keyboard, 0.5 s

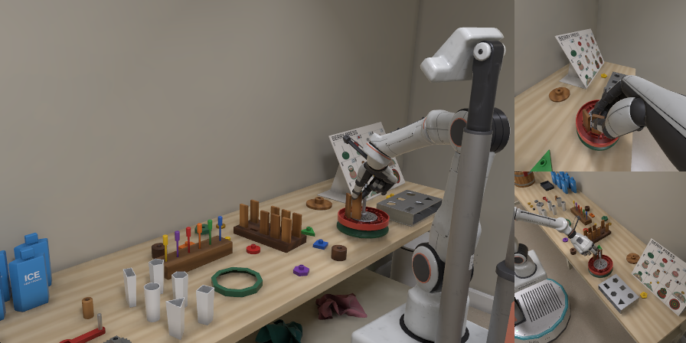R 356 583 1687, -34 87 35, 66 -5 75, 3, tips 21 54 177, 33 78 179, 8 79 178, -15 61 80, -31 60 72. Base. Camera 734, 1 29 96, 100 -2 0

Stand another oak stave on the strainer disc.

> a3 f6 w2 e2 j1 x3
